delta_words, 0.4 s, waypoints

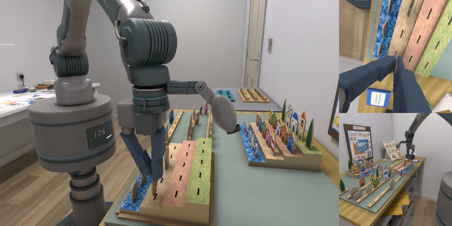R -37 237 372, -1 100 0, 98 0 -20, 2. Base. Camera 335, -1 29 96, 100 3 0

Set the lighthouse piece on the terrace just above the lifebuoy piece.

R away 2 close 2 B500500500
